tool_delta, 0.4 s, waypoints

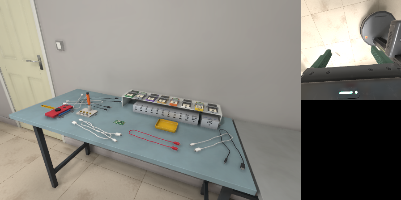R -803 209 304, 0 100 0, 90 0 -43, 110. Base. Camera 505, 2 40 92, 100 -5 0

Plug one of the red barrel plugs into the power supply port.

R502499501500500500500 B548510437
